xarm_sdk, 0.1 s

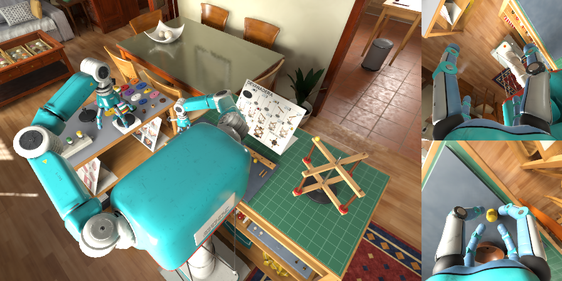R 502 -402 35, 1 0 -100, 0 -100 0, 36, tips 0 -25 123, 25 0 123, 0 25 123, -25 0 123. L 419 -12 490, 1 0 -100, 0 -100 0, 126, tips 0 73 123, 73 0 123, 0 -73 123, -73 0 123. Base. Camera -335 229 1133, 45 -47 -76, -74 -68 -2
right.set_servo_cartesian([502.1, -401.9, 35.1, 180.0, -0.3, -0.1])
right.set_gripper_position(245)
right.move_thumb(0.0, -24.7, 123.2)
right.move_index(24.8, 0.0, 123.0)
right.move_middle(0.0, 25.1, 122.9)
right.move_ring(-24.7, 0.0, 123.1)
left.set_servo_cartesian([418.8, -12.3, 490.3, -180.0, -0.3, -0.3])
left.set_gripper_position(850)
left.move_thumb(0.0, 72.7, 123.1)
left.move_index(72.8, 0.0, 123.1)
left.move_middle(0.0, -72.8, 123.1)
left.move_ring(-72.7, 0.0, 123.1)
base.move(0.0, 0.0, 0.0)

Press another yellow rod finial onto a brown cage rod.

right.set_servo_cartesian([502.1, -401.7, 30.0, 180.0, -0.4, -0.1])
right.set_gripper_position(246)
right.move_thumb(0.0, -24.8, 123.2)
right.move_index(25.3, 0.0, 123.0)
right.move_middle(0.0, 25.1, 122.8)
right.move_ring(-24.8, 0.0, 123.1)
left.set_servo_cartesian([418.9, -12.6, 490.3, -180.0, -0.3, -0.3])
left.move_ring(-72.8, 0.0, 123.1)
